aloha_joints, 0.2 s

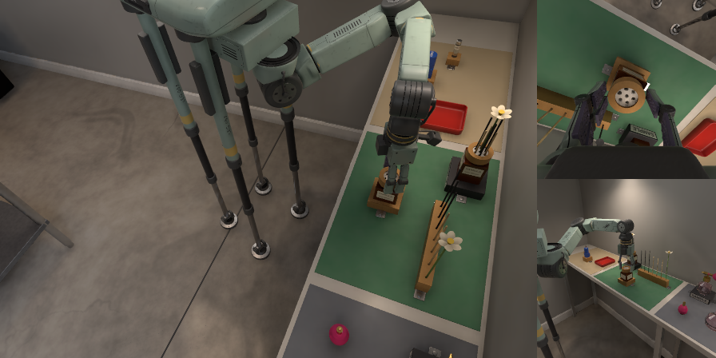R joints -59 110 74 119 65 93 -106, 618 -35 105, 0 0 -100, -69 73 0, 63. Torso joints 616. Base. Camera 830 -571 868, -47 36 -81, 73 68 -12
[-1.034, 1.918, 1.296, 2.072, 1.132, 1.629, -1.858, 0.53, 0.616, 0.000, 0.000, 0.000]

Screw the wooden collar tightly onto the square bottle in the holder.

[-1.034, 1.919, 1.297, 2.073, 1.133, 1.628, -1.863, 0.53, 0.616, 0.000, 0.000, 0.000]
